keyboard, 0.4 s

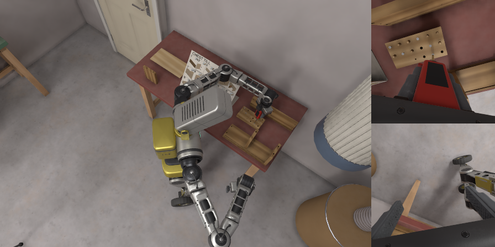R 266 1378 252, -1 100 0, -100 -1 -5, 110. L 455 1396 739, 1 100 0, 37 0 -93, 42. Base. Camera 1580, -2 90 43, 100 2 0

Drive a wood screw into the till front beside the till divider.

L> d3 x10
